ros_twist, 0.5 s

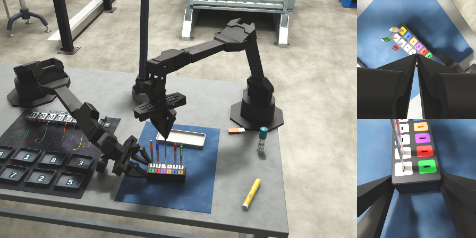R 453 127 21, 0 76 -65, 100 2 2, 46. L 456 182 176, 12 12 -99, 71 -71 0, 1. Camera 1221 347 801, -80 -13 -59, -16 99 0

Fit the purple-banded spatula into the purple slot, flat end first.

right_twist: {linear: {x: 0.000, y: 0.000, z: 0.000}, angular: {x: 0.00, y: 0.00, z: 0.00}}
right_gripper: {position: 0.044}
left_twist: {linear: {x: 0.002, y: -0.013, z: -0.009}, angular: {x: 0.00, y: 0.00, z: -1.32}}
left_gripper: {position: 0.000}
